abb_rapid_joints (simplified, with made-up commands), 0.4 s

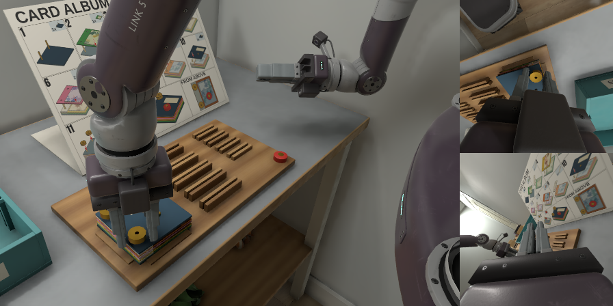R joints 32 15 79 81 -67 -88 -131, 463 -198 149, 82 57 0, 41 -59 -70, 8. L joints 3 26 34 91 0 30 137, 450 207 59, 0 0 -100, 65 76 0, 31. Torso joints 683. Base. Camera 190 455 450, 37 -72 -59, -87 -50 7
T_ROB_R: MoveAbsJ [31.9,14.9,78.6,81.0,-66.8,-87.9,-130.7], v10, fine, tool0;
T_ROB_R: g_MoveTo 7.5;
T_ROB_L: MoveAbsJ [2.6,25.6,33.8,90.6,-0.3,29.9,137.4], v10, fine, tool0;
T_ROB_L: g_MoveTo 31.2;
Set_torso [682.9];
Set_base [0.0,0.0,0.0];

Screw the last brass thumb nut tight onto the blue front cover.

T_ROB_R: g_MoveTo 8.8;
T_ROB_L: MoveAbsJ [2.4,25.7,33.8,90.4,-0.8,30.1,162.2], v10, fine, tool0;
T_ROB_L: g_MoveTo 16.2;
Set_base [0.1,0.0,0.0];
